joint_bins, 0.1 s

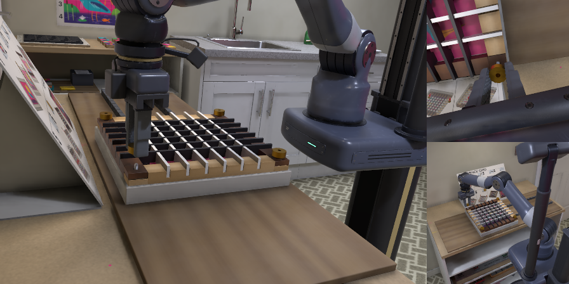R joints -26 62 39 0 79 -164, 629 276 105, -1 -1 -100, -18 98 -1, 23. Torso joints 534. Base. Camera 740 858 329, -35 -87 -34, -94 34 9

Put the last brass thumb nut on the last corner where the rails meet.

128 129 129 128 126 128 1 128 128 128 128
